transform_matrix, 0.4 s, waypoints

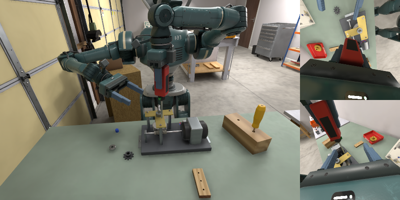R 453 -160 263, 46 82 -34, 87 -49 0, 80. L 453 -55 311, 0 0 -100, -87 49 0, 42. Base. Camera 956 -97 526, -87 -1 -49, 2 100 -6
right matrix: 0.165 0.871 0.462 0.453 0.294 -0.491 0.820 -0.160 0.942 0.000 -0.337 0.263; gripper: 0.080
left matrix: -0.493 -0.870 0.000 0.453 -0.870 0.493 -0.002 -0.055 0.002 -0.001 -1.000 0.311; gripper: 0.042
base: 0.000 0.000 0.000

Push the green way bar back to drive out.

right matrix: 0.162 0.871 0.463 0.439 0.294 -0.490 0.821 -0.111 0.942 0.003 -0.335 0.274
left matrix: -0.493 -0.870 0.006 0.464 -0.870 0.493 -0.004 -0.060 0.000 -0.007 -1.000 0.311; gripper: 0.032
